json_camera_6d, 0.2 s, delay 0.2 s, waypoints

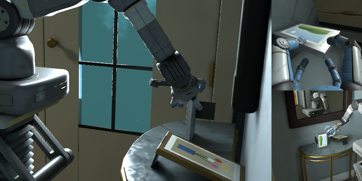R 167 21 1115, 32 34 89, 79 -61 -5, 58, tips 0 -37 123, 35 0 122, 0 35 122, -35 0 122. Camera 1154, 4 -97 -23
{"arm": {"position": [0.167, 0.021, 1.115], "rotation": [-0.527, -0.715, 0.460, 0.789, -0.613, -0.049], "gripper": 0.058, "thumb": [0.000, -0.037, 0.123], "index": [0.035, 0.000, 0.122], "middle": [0.000, 0.035, 0.122], "ring": [-0.035, 0.000, 0.122]}}

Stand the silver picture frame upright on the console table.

{"arm": {"position": [0.175, 0.032, 1.147], "rotation": [-0.523, -0.714, 0.465, 0.789, -0.612, -0.054], "gripper": 0.052, "thumb": [0.000, -0.034, 0.123], "index": [0.032, 0.000, 0.123], "middle": [0.000, 0.032, 0.123], "ring": [-0.032, 0.000, 0.123]}}
